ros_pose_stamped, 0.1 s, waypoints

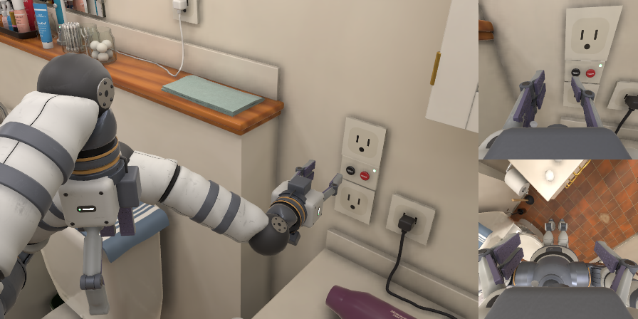R 280 -25 1180, 0 0 -100, 0 -100 0, 120. L 631 315 1081, 59 81 -6, 81 -59 0, 48. Camera 401 -450 1573, 7 86 -50, 100 -8 0
right_pose: {position: {x: 0.2798, y: -0.0251, z: 1.1800}, orientation: {x: -1.000, y: 0.000, z: -0.001, w: 0.001}}
right_gripper: {position: 0.1199}
left_pose: {position: {x: 0.6310, y: 0.3148, z: 1.0810}, orientation: {x: -0.648, y: -0.329, z: -0.612, w: 0.313}}
left_gripper: {position: 0.0479}

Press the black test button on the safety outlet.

right_pose: {position: {x: 0.2801, y: -0.0252, z: 1.1803}, orientation: {x: -1.000, y: 0.000, z: -0.001, w: 0.001}}
right_gripper: {position: 0.1200}
left_pose: {position: {x: 0.6496, y: 0.3323, z: 1.0790}, orientation: {x: -0.649, y: -0.327, z: -0.613, w: 0.310}}
